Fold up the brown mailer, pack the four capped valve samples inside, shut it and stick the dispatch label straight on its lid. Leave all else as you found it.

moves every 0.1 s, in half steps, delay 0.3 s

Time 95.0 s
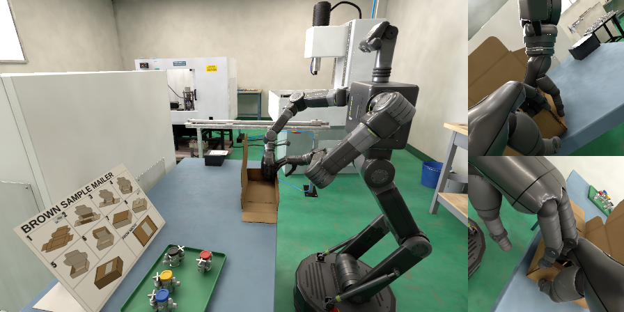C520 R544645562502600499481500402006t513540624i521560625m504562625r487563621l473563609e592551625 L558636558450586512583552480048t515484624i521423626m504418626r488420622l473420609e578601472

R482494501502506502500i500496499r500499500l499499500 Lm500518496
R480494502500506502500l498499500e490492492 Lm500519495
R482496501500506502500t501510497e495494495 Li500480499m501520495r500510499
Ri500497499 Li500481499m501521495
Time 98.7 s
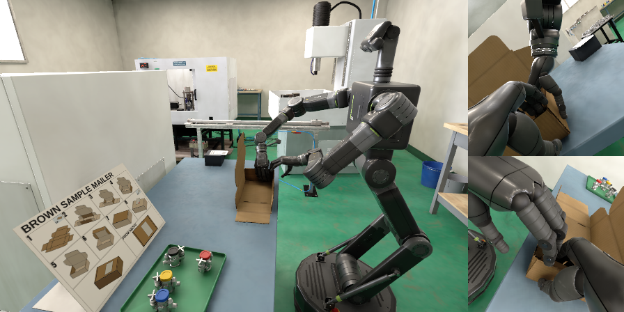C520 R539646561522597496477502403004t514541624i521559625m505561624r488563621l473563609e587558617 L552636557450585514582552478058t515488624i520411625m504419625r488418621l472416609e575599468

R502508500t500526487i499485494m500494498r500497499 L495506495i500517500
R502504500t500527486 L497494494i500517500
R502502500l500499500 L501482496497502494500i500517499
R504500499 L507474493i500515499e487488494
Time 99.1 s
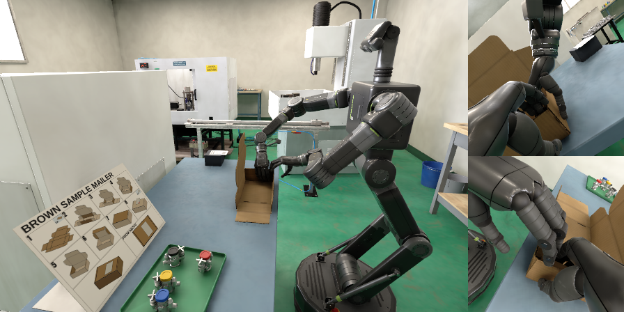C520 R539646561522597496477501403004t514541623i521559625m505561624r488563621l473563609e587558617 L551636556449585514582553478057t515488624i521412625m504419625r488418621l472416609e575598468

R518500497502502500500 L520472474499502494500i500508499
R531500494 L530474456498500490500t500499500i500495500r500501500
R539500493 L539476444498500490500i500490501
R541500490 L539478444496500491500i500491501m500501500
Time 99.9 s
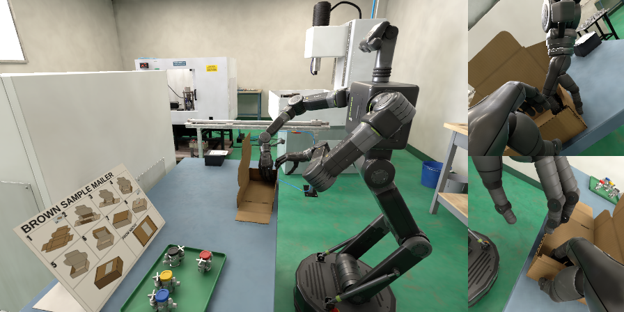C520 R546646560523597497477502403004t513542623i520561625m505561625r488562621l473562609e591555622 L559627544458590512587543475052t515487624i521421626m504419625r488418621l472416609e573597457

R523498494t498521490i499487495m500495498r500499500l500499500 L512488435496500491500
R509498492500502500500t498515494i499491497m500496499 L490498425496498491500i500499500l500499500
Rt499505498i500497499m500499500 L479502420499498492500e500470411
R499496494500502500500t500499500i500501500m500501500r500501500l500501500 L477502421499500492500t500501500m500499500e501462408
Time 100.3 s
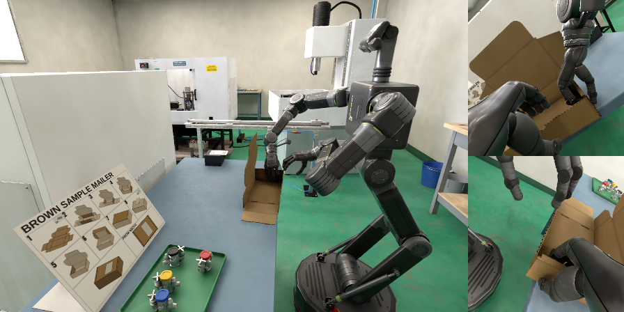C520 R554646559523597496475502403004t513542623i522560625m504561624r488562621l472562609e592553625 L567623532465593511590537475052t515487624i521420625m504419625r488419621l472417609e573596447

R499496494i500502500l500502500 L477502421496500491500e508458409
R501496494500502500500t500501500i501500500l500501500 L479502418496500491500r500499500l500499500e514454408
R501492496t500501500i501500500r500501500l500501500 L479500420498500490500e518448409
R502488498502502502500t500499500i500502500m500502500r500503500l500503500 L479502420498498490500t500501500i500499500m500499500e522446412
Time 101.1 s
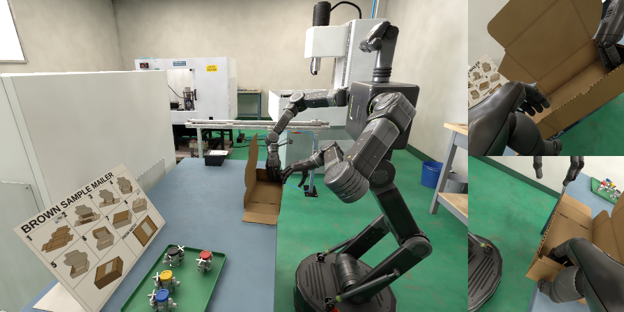C520 R554644557522598496473503404010t513538624i522563625m504564625r488565621l473565609e592550626 L558625498477597506594523475055t515488624i522419625m504418625r488418621l472415609e579577409

R491436504498500525500i500503500m500503501r500503500 L479502420499498492500
R489428504497502529500m500499500r500499500e525448526 L480502426499500492500i500499500
R494450501498500521500t500499500m500498500r500499500e517460517 L490500455
R498480500 L497498484
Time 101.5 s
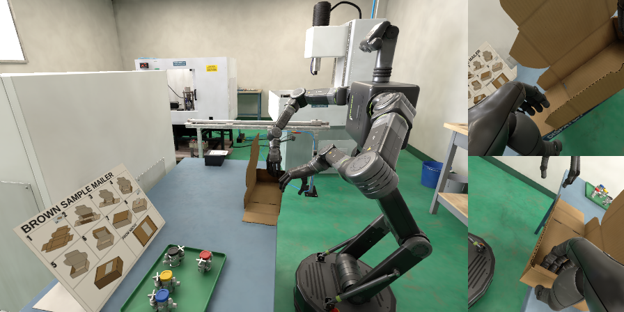C520 R553635557511599496472499404029t515526624i521569625m504571625r488571621l473571609e595542630 L553626481484599504595517475056t515489624i521418625m504417625r488417621l472415609e588564394

hold
hold
hold
R502500502
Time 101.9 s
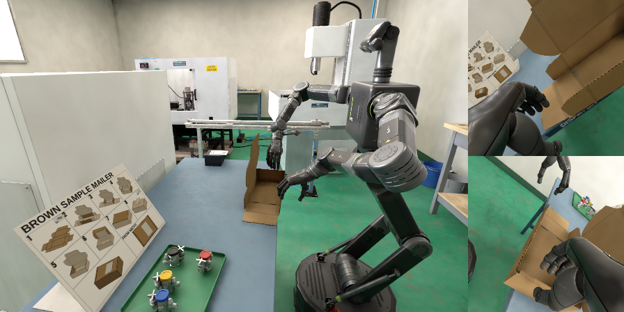C520 R551627557499600495472495404030t515525625i521570626m504570625r488570621l473572609e597537632 L551626473487599504596514475057t515489624i521417625m504417625r488417621l472414609e592559390

R503500504
R503502506 L503500504
hold
R500500502
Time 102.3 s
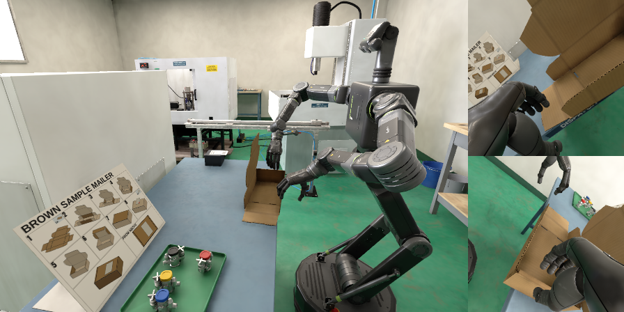C520 R551627557499600495472495404030t515524625i521570626m504570625r488570621l473572609e597537632 L551626473487599504596514475057t515489624i521417625m504417625r488417621l472414609e592559390

hold
hold
L504500542500498502500
L507504584501496506500e435564569
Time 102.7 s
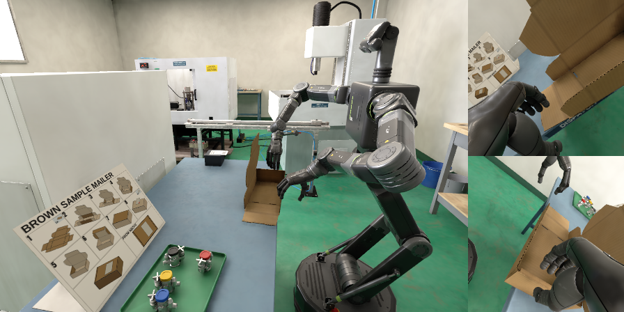C520 R551628558499600495472495404030t515524625i521570626m504570625r488570621l473572609e598538632 L551626474487599504596514475057t515489624i521417625m504417625r488417621l472414609e592560390

L509504604501494508500e427578591
L507504604501494508500e437578599
L509504602501494508500e448576605
L510504600501496508500e457566608
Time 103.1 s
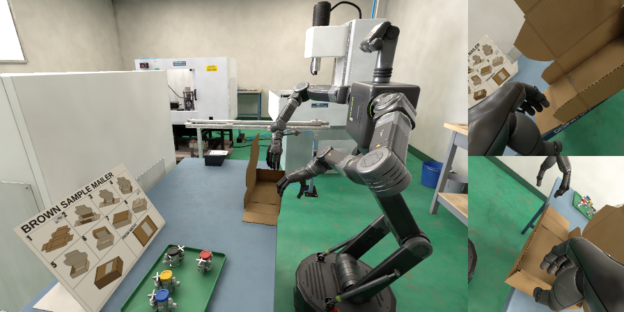C520 R551628557499600495472495404030t515524625i521570626m504570625r488570621l473572609e598538632 L552627485484599504596517477057t515489624i521417625m504417625r488417621l472414609e582570402

L510510588501496508500e471554599
L509522570501496506500
L505538540
L506552513
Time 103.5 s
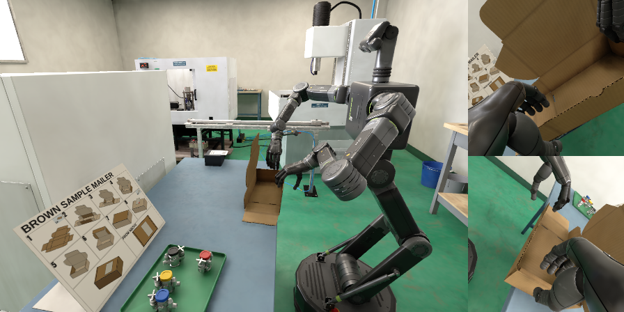C520 R550628558499600495472495404030t515524625i521570626m504570625r488570621l473572609e598538632 L553628506478598505596522481057t515489624i521417625m504417625r488417621l472414609e573585424

L511550496
L517536493
L523520494e508508499
L528506495e504504501
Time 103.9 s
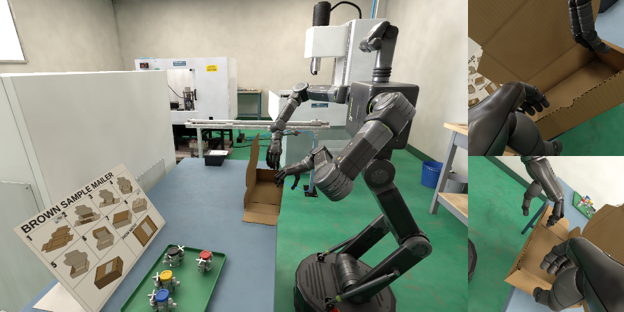C520 R550628558499600495472495404030t515524625i521570626m504570625r488570621l473572609e598538632 L554637514477597504596524483057t515489624i521417625m504417625r488417621l472414609e575591429

L530500495
L530498495
L511492496
L494478501l501501500
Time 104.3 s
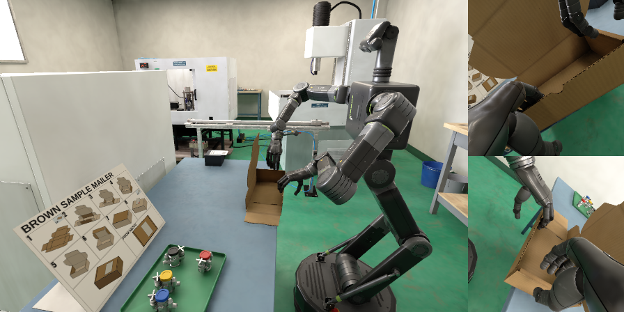C520 R551628558499600495472495404030t515524625i521570626m504570625r488570621l473572609e598538632 L559641513476597505595524482057t515489624i521417625m504417625r488417621l472414609e577592429

L490446500
L496424501e476480504
L500444500
L502478500l499500500
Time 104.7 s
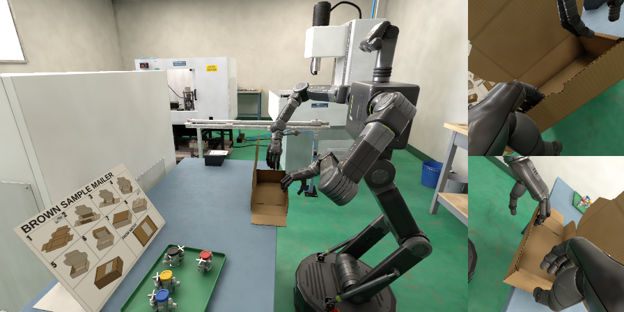C520 R551628558499600495472495404030t515524625i521570626m504570625r488570621l473572609e598538632 L561638512476597505595524482057t515489624i521417625m504417625r488417621l473415609e576592429

hold
hold
hold
hold
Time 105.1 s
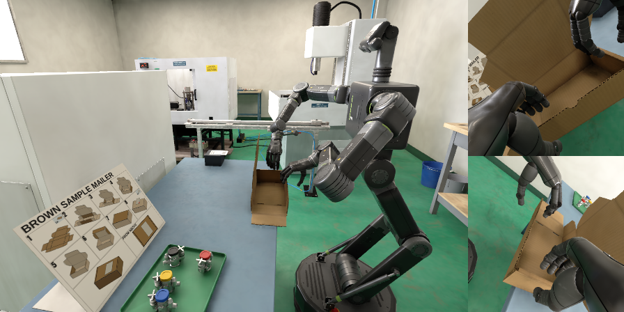C520 R551628558499600495472495404030t515524625i521570626m504570625r488570621l473572609e598538632 L560629512476597505595524482057t515489624i521417625m504417625r488417621l472415609e574590429

hold
L502498498
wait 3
R498498488500502498500t500497500i500503500m500503500r500503500l500503500 L497496486
R494498479499502496500t500498500i500502500m500502500r500502500l500502500 L497496472500500498500
R493500473499500496500t500495500i500505500m500505500r500505500l500505500 L496496466
R493500475499500496500t500498500i500501500m500501500r500501500l500502500 L496496466500502498500
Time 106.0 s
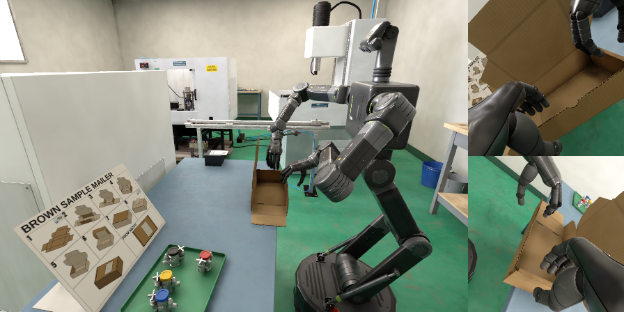C520 R550628557500600495472495404031t515524625i521570626m504570625r488571621l473573609e597538631 L560629512476597505595524482057t515489624i521417625m504417625r488417621l472415609e574589428

R493500475497500496500t500494500i500505500m500506500r500506500l500506500 L496496468500502498500
R494500477497500494500t500498500i500501500m500501500r500501500l500501500 L496496468500502498500
R496500476499500494500t500494500i500506500m500506500r500506500l500506500 L497496470500502498500e506474466
R493498475499500496500t500499500i500501500m500501500r500501500l500501500 L496496468500500498500
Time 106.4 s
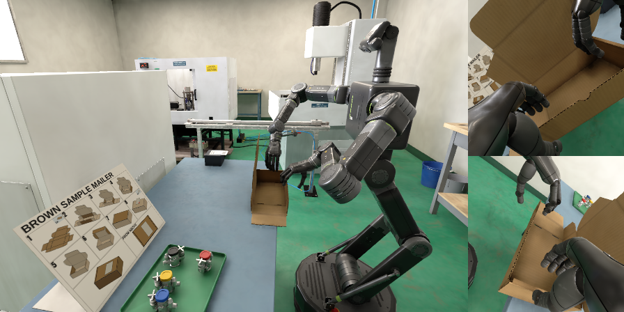C520 R548628551503600494472495404040t515520625i521574626m504574625r488575621l473577609e593539628 L559628504478597504596522482057t515489624i521417625m504417625r488417621l472415609e576585420

R493498475499500496500t500494500i500506500m500506500r500506500l500505500 L496496468499500496500
R494500477499502496500t501498500i500501500m500501500r500501500l500501500 L496498468
R494500477499502496500t501493500i500506500m500506500r500506500l500505500 L496496468
R494500477497500496500t500498500i500501500m500501500r500501500l500501500e484506481 L496496468500502498500
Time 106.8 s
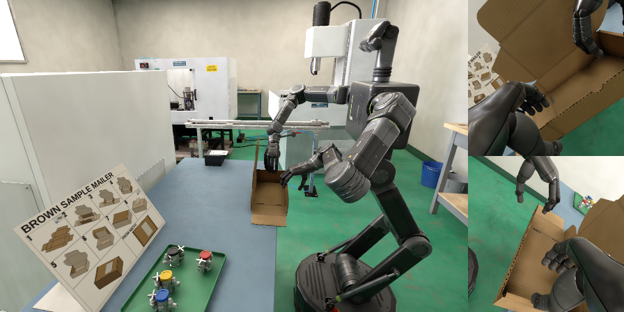C520 R547628546507600493471495404048t514515625i521578626m504579626r488579621l473581609e590540624 L558628498480598504596520481057t515489624i521417625m504417625r488417621l472415609e578580413

R493500475497500494500t500494500i500506500m500506500r500506500l500506500 L497496470
R494502477499500494500t500498500i500502500m500502500r500502500l500502500 L497496470500500498500
R494516479499500494500t500493500i500507500m500507500r500507500l500506499 L497496470500500498500
R494532481499500492500i500506500m500506500r500506500l500504499 L496494468500502498500
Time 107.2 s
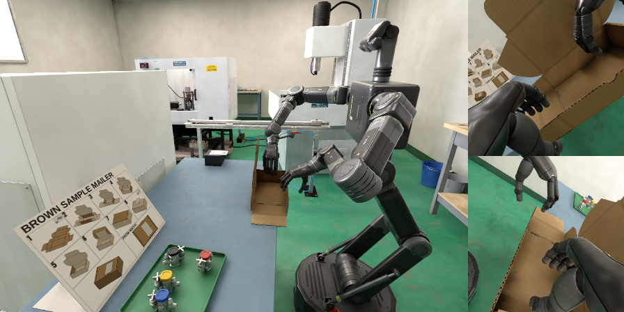C520 R545629541511599492471495405058t515510625i521583626m504583626r487584621l473586610e586542620 L557627491482598504596519480057t515489624i521417625m504417625r488417621l472415609e581575406

R497548482498500488500 L496496468500502498500
R497556484498500488500 L497496470500500498500
R499564484497500486500e490558465 L497496470500500498500
R497560484498500488500e491554463 L497496470498500498500
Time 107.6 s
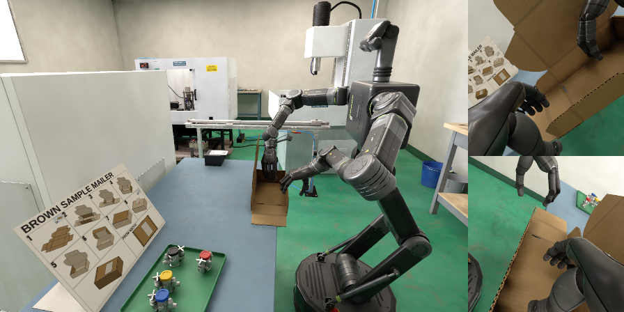C520 R544635537517598491470496405072t515504625i522590626m504590626r487591621l473592608e583549615 L556627484483599504596517479057t515489624i521417625m504417625r488417621l472415609e585570399

R498546490499500492500e497538474 L497496470498502498500
R500526498 L497494470500502498500
R502518502 L497496470499500496500
R505522503 L502498475500500498500
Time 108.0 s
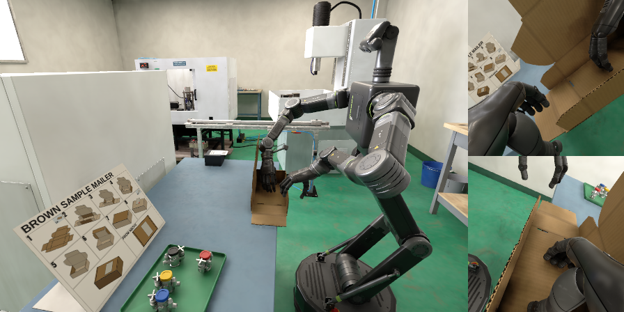C520 R544648533526596489470497405073t515503625i522591626m504591626r487591621l473593608e582560608 L554627478485599503596516478057t515489624i521417625m504417625r488417621l472415609e589564393

L530516498501496504500e505512503
R505522505r499502501 L560534526502492512500e492554524
L566544539503492514500
Rt499501500m499503501r498503501 L559548534502492512500
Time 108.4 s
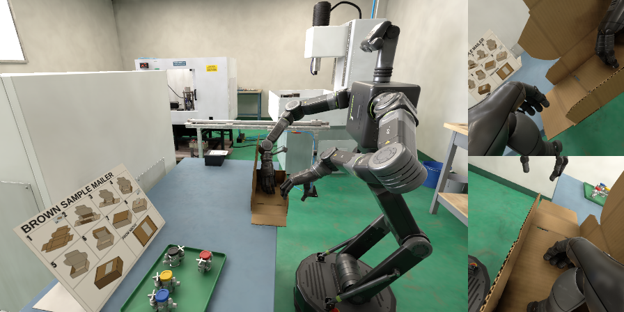C520 R543648533525596489470497405073t515502625i522591626m505589625r488590621l473593608e582561607 L557628473485599503597515479057t515489624i521417625m504417625r488417621l472415609e593561390

Rr498504501 L535556522501494508500
Rt499501499m498504500 L508558509
Rr497504501 L474538505
Rt498501500r497504501 L450512507
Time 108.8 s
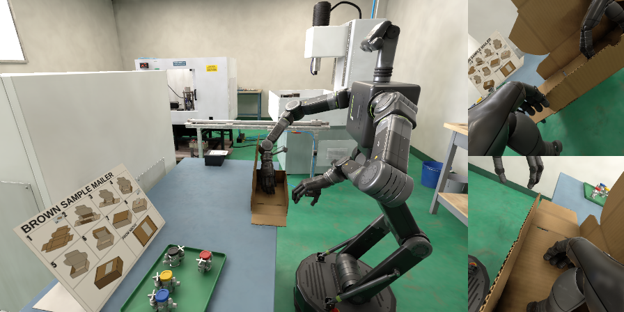C520 R543648533524596489470496405073t516503625i522591626m505590625r489590621l473593608e582561607 L568638479476597504596524485057t515489624i521417625m504417625r488417621l472415609e592577398

L439498511e471488509
Rm499502501 L442496519
Rm500501501r497505501 L449496530500494498500
Rr496505501 L454496539500488498500t500499500i500501500m500501500r500501500l500501500
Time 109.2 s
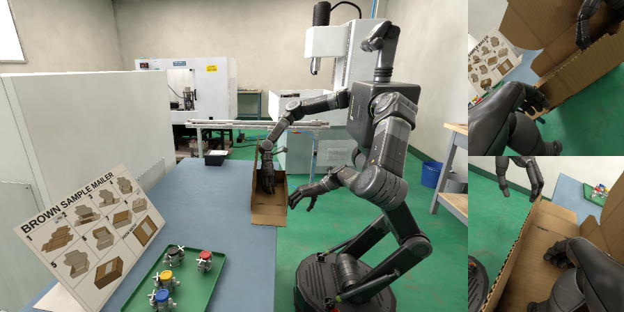C520 R543648533524596488470496405074t516503624i522591626m503592625r489590621l473593608e582561607 L561643481476597504596524485057t515489624i521417625m504417625r488417621l472415609e590578400

L461494544499486496500t500494500i500502500m500502500
Rt498501500r496506501 L470494548499484492500t500497500i500502500m500503500r500503500l500502500
L479492551499488486500t500497500i500502500m500501500r500503500l500503500
Rm501500500 L485492552499494484500t501490499i500506500m500503500r500505500l500504500e465512551
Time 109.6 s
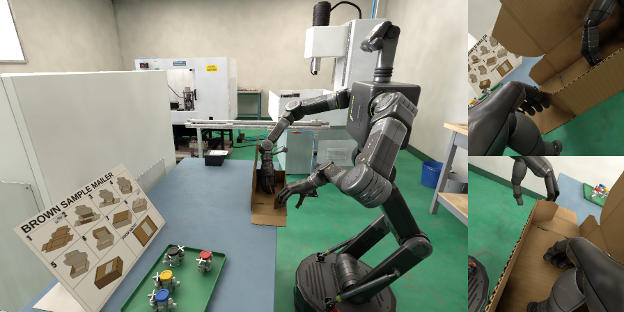C520 R543648533524596488470496405074t516503624i522591626m503592625r488590622l473593608e582561607 L551642488477597502597523492054t515488624i521420625m504418625r488417621l472416609e583582408

Rt497501500r495506500 L495494548498504490500t501480497i500511499m500506499l500503500e473508542
Rr495507500 L504498544499512496500t501478496i500512499m500507499r500505500l500505500e483506530
Rm500499500 L510500533500514500500t502478494i500513497m500509498r500507500l500507500
Rr495507500 L506498523500514500500t504485496i500508498m500505499
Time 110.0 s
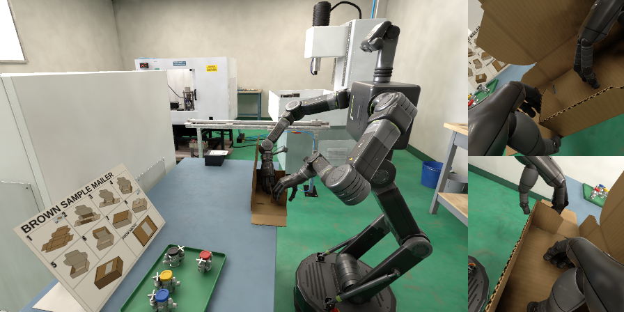C520 R543648533524596488470495405074t516503624i522591626m504592625r488590622l473593608e582561608 L549641499486599500599514496038t516477623i521426625m504422625r488422621l472420609e577585419

L504498520502512500500
Rr496507500 L503498518502510502500t503491497i500503499
Rm500499500 L505498515500510502500t503487496i500504499m500502500
L505498513500510500500i500504499
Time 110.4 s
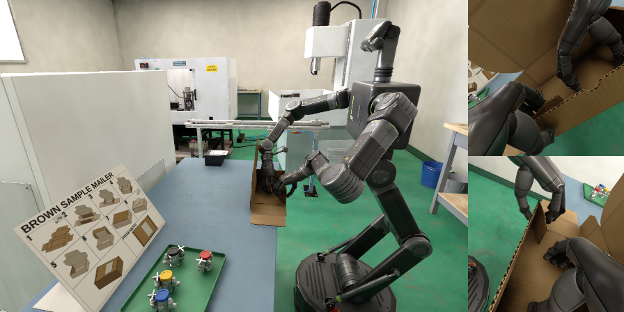C520 R543648533524596488470496405073t515503624i522591626m504591625r487591621l473593608e582561607 L551641504487599501598513487018t514466621i521436623m504430623r488429621l472427609e576586421

Rt498500501 L504498511500508500500t503484495i500510498m500508499r500504500l500505500
Rr496508500 L504498509502508500500i500510498m500508499r500508500l500508500
Lt503486495i500510498m500507499r500508500l500508500
Rt499500500r499505500 Lt504488496i500511497m500504500r500507500l500507500
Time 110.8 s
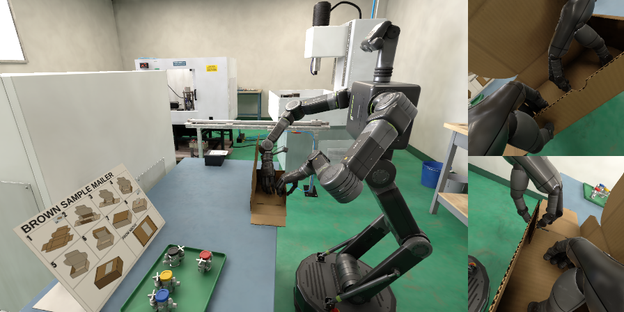C520 R543648533524596488470496405073t515503624i522591626m504591625r487591621l473593608e582561607 L553641506487599502597514480009t515460620i521439623m504433623r488430621l472428609e575586422

Rt500506500i499497500m500498500r500502500 L499500506500502500500t503493498i500508498
Rt501515500i499493500m500496500r501501500 L499500506t503498500i500506499m500500501r500503500l500503500
Rt501521499i499490500m500494500 Lt502500500i500503499m500499501r500501500
Rt500519499i500494500m499495500r500500501 L496500503500502502500t501499500i500501500m500499500r500499500l500499500
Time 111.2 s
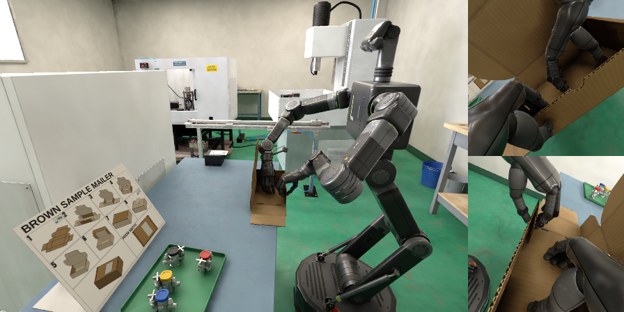C520 R543648533524596489470496405073t515503625i521590626m504590625r487591621l473593608e582561607 L553641506487599503597514478004t514459621i521439624m504440623r488439621l472437609e575586421

Rt499513500i500499500m499496500 L495500497t500498499i500500499m500500499
Rt498504500i500503500m499498500 L493500493501502504500t500498499i500499500m500500499r500498500l500498500
Rt498497500i500505500 L490500492r500499500l500499500
Rt498495500i500505500m499500500 L490498490501500504500t499498499m500499500r500499500l500499500
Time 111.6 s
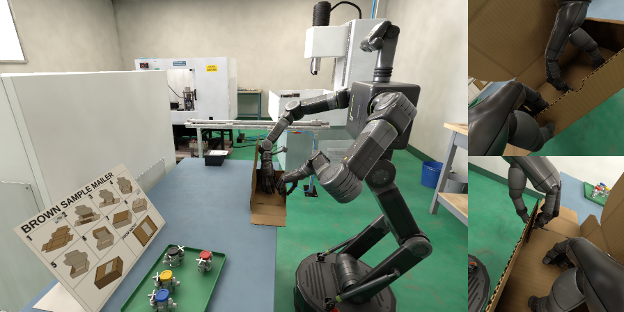C520 R543648533524596489470496405057t518513625i521582626m505590625r488591621l473593608e582561607 L553641507486599503596514477007t515462622i521439624m504440623r488439621l472438609e575586421

Rt498494500 L490498490501500506500t498499499i500498500m500497500r500497500l500497500
Rt498493500i500503500 L488500488t497509500i500490500m500490501r500490500l500488500
L488500488501500504500t497506501i500493501m500495502r500494500l500493500
Rt498492500m500501501 L490498488501502504500t498512501i500489500m500492502r500491500l500491500
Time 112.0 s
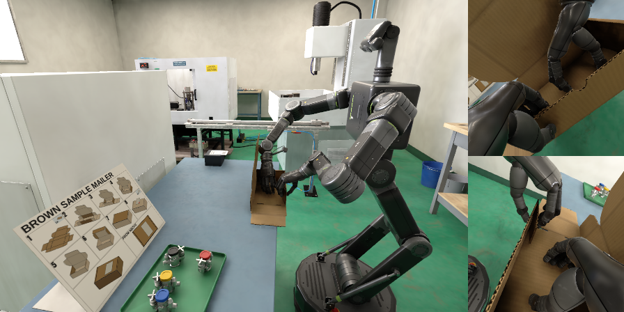C520 R543648533524596488470496405060t518513624i521587626m504589625r488591621l473593608e582561607 L552640505483598504596518477012t516465622i521437624m504439622r488438621l473436609e576585419

L491498485501506504500t499517501i500486500m500491501r500491500l500492500
Ri500501500 L486496468500516502500t500515501i500486500m500491501e506462454
Rm500502500 L481492451502528500500t501506501i500495501e514436430
L479490439502532500500t501499500i500503500
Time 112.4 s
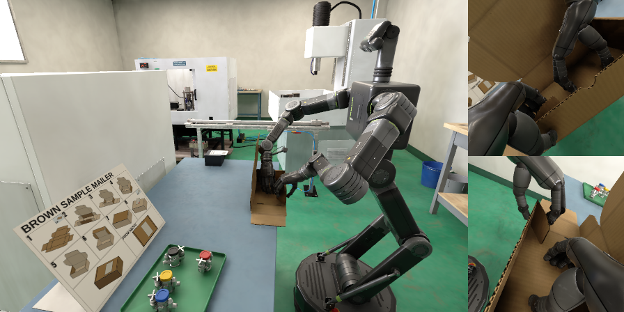C520 R543648533524596488470496405062t518512624i521589626m504588625r489590621l473593608e582561607 L550640503480598505595520475038t514479624i521423625m504428625r488426621l473424610e577583416

Rt497492500 L477492439502534500500t501495500i500503500m500501500r500502500l500501500
L469492453504534499500i500505500r500502500l500502500
L459492465506536501500t501495500i500505500m500504500r500504500l500503500
L454492472510536500500i500505500l500503500
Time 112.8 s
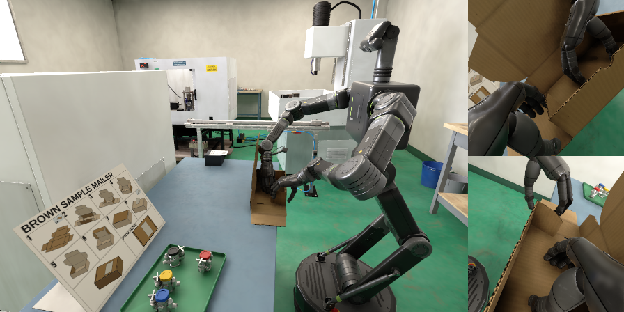C520 R543648532524596488470496405063t518511625i521590626m504589625r489589621l473593608e582561607 L545639491482598510587521455048t514484624i521419625m504423625r488423621l473420610e582570401

L452492472510534500500t500496500i500505500m500505500r500504500l500503500
L452492472510534500500t500497500i500505500m500503500l500503500
L453492474510536500500t500497500i500505500m500504500r500504500l500503500
L448496473511534502500t500497500i500505500l500504500
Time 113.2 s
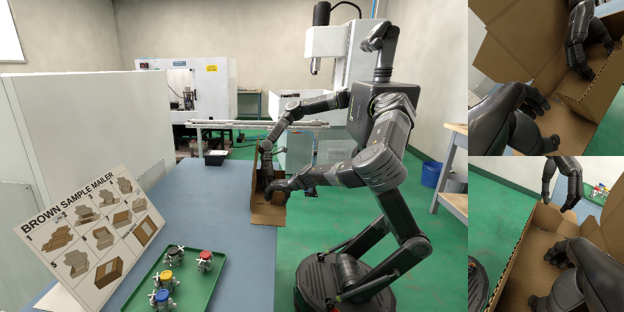C520 R543648532524596488470496405064t518511625i521590626m504589625r489589621l473593608e582561607 L536637484485597520573524436038t515479624i521425625m504427625r488427621l473424610e585559394

L445504476509534502500t500495499i500503499r500504500l500505500
L443510476507536503500t500499500i500501500m500502500r500502500l500501500
L441512476507536503500t500497500i500504500m500504500r500504500l500504500e458504538
L443516476507536503500i500503501e459520544
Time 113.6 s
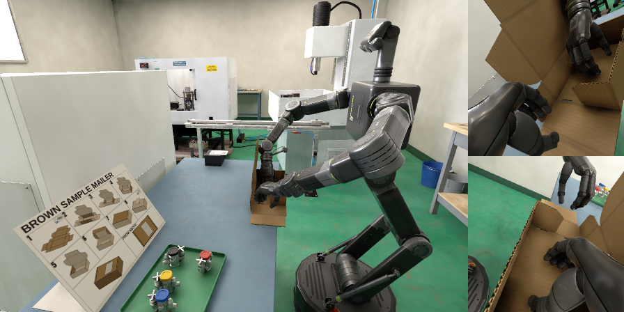C520 R543648532524596488470496405064t518511625i521590626m504589625r489589621l473593608e582561607 L526637478490595530554530421029t515476624i521431625m504431625r488431621l473429610e579551397

L444520482505532503500t500497500i500504500
L443516511503520504500t500494499i500503499m500502499
L450516540t501486497i500507498m500504499
L476510557t500501500i500499500m500499500
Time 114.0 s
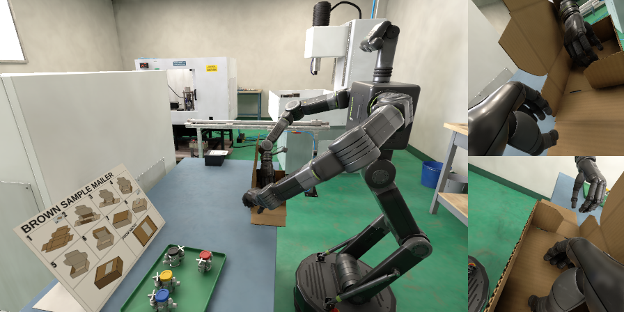C520 R542648532524596488470496405064t518511625i521590626m504589625r489589621l473593608e582561607 L513640473496593536531535412023t515473624i521434625m504435625r488435621l473432610e569553406

L503506558500496500500t500498500i500502500m500501500l500501500
L531500537498488498500t499506502i500497501m500499501
L551496513493478497500t499502501i500500501m500501501r500502500l500502500
L560492503492474499500t500499500
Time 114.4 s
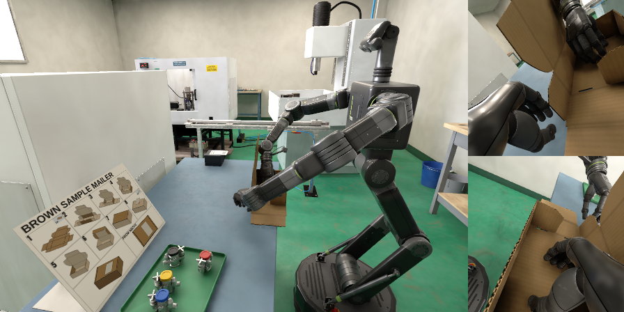C520 R542648532524596488470496405064t518511625i521590626m504590625r489589621l473593608e582561607 L507643483497593537528536411016t516468623i521437625m504436625r488435621l473433610e564558416

L559492511492472499500t501491498i500505499m500503499r500505500l500504500
L555494522489472498500t502482494i500510497m500505498
L549494532489474498500t502481493i500511496m500506497r500505500l500506500
L538500542496480503500t502481492i499511496m500506498
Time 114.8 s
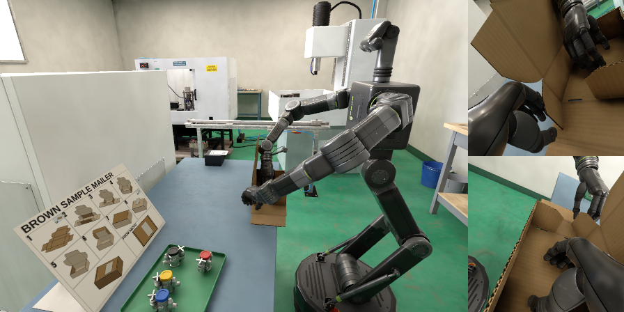C520 R542648532524596488470496405064t518511625i521590626m504590625r489589621l473593608e582561607 L518643486492595531545531416014t515466623i521437625m504437625r488437621l473435610e570555406

L529508548503484508500t501489496i499507498r500503500
L521512549508484509500t500498500i500504499m500500501r500502500l500502500
L518510552508482511500t500507503i501501501m500498502r500503500l500502500
L508510555506474511500t500510503i501499501r500503500l500503500
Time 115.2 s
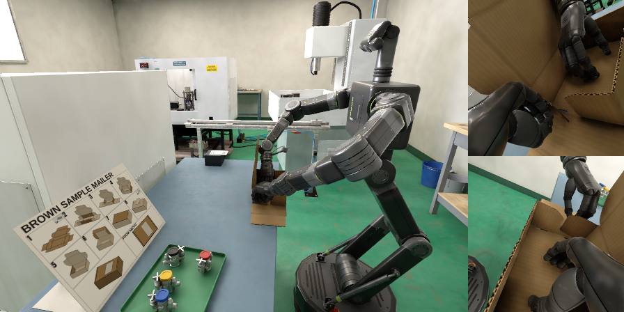C520 R542648532524596488470496405064t518511625i521590626m504590625r489589621l473593608e582561607 L527643493486596526557529423000t516452619i520443624m504444623r488442621l473441610e576562403

L498508557504468509500
L491508552504468509500t501494498i500505498m500502499r500502500l500502500
L488506543504470509500t502480492i499512496m500505498
L484506533504474509500t503475489i499514494m500506497
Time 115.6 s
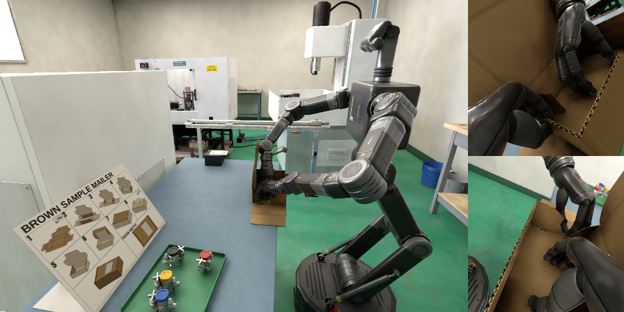C520 R543648532524596488470496405064t518511625i521590626m504590625r489589621l473593608e582561607 L528645504475593527568537437002t515461622i521443625m504443624r488446622l473444610e583580407

L487504527502478510500t503482491i499511495r500496500l500496500
L510500498501486506500t502488495i499510496m500502500
L533492468t502491496i499509497e524492467
L531490446t502496499i499506498m500500501r500498500
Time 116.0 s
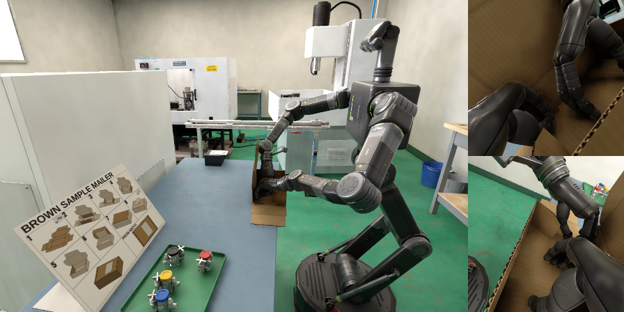C520 R542648532524596488470496405064t518511625i521590626m504590625r489589621l473593608e582561607 L525646511464590524576543452000t515451620i522445624m504447623r488446622l473444610e587592416

L517492440t501506502i499500500m500496501r500498500l500498500
L507492440t500515504i500494501m500491502r500495500l500495500
L504494444t500515503i500493500
L502496467i500494501
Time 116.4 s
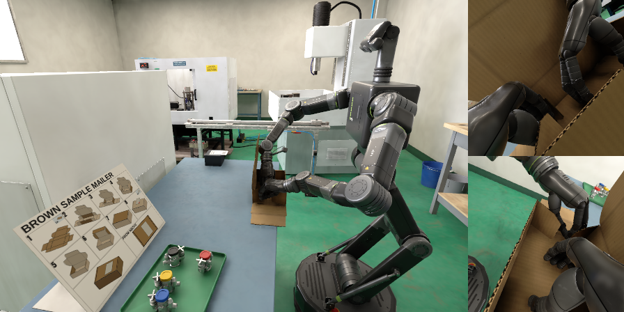C520 R543648532524596488470496405064t518511625i521590626m504590625r489589621l473593608e582561607 L530644501463590523577544454000t515454621i521445625m504446624r488442621l473440610e592589407

hold
L498498502
L498498502
L500498500t500502500i500498499m500498499r500497500l500498499
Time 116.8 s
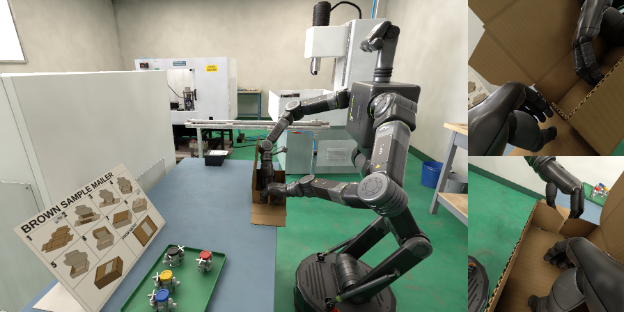C520 R543648532524596488470496405064t518511625i521590626m504590625r489589621l473593608e582561607 L531644493463590523577544454015t515468624i521438626m504438626r488438622l473436610e595585402

L510498488500496502500t500503500m500497499l500497500
L522498476501490504500t500502500i500498500m500498500
L529498470501488504500t500504500i500496500m500495500r500496500l500495500e529494480
L529498470501490504500m500497500l500497500e527490479
L527498471503490504500t500506500i500494500m500494500r500494500l500494500e527490481
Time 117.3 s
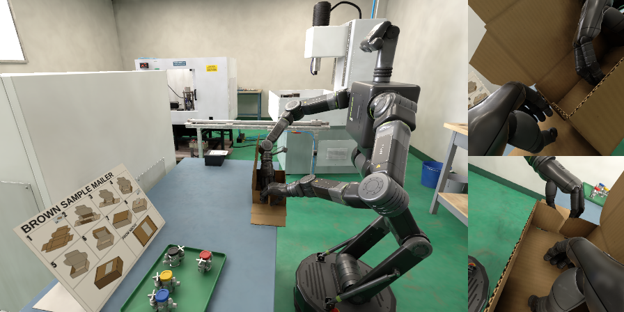C520 R542648532524596488470496405064t518511625i521590626m504590625r489589621l473593608e582561607 L533643491461589523578545456020t515471624i521436625m504436625r488435622l473433609e598585400

L527498471503490504500t500503500i500497500m500498500r500498500l500498500
L527498471501490504500t500506500i500494500m500494500r500494500l500494500
L529500470501490504500t500503500i500498500m500497500r500498500l500498500
L531506472501488504500t500507500i500494500m500493500r500493500l500494500
